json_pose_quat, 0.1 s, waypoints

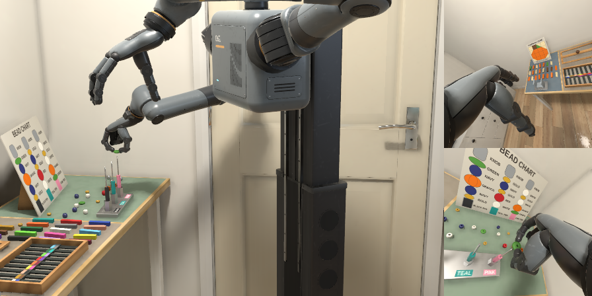R 327 -514 167, 5 -4 -100, 61 -79 6, 6, tips 17 29 108, 25 60 109, 6 44 66, -13 41 59. L 464 274 471, 6 -1 -100, -100 0 -6, 96, tips 17 13 122, 29 -106 123, 6 -107 125, -18 -107 121. Base. Camera 723 1417 639, -36 -90 -23, -93 38 -2
{"right": {"position": [0.327, -0.514, 0.167], "rotation": [0.028, 0.946, 0.323, 0.016], "gripper": 0.006, "thumb": [0.017, 0.029, 0.108], "index": [0.025, 0.060, 0.109], "middle": [0.006, 0.044, 0.066], "ring": [-0.013, 0.041, 0.059]}, "left": {"position": [0.464, 0.274, 0.471], "rotation": [0.017, -0.706, 0.707, -0.026], "gripper": 0.096, "thumb": [0.017, 0.013, 0.122], "index": [0.029, -0.106, 0.123], "middle": [0.006, -0.107, 0.125], "ring": [-0.018, -0.107, 0.121]}, "base": [0.000, 0.000, 0.000]}

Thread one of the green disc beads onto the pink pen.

{"right": {"position": [0.328, -0.515, 0.156], "rotation": [0.026, 0.946, 0.324, 0.020], "gripper": 0.000, "thumb": [0.018, 0.032, 0.107], "index": [0.025, 0.057, 0.108], "middle": [0.006, 0.044, 0.067]}, "left": {"rotation": [0.019, -0.706, 0.708, -0.024]}}
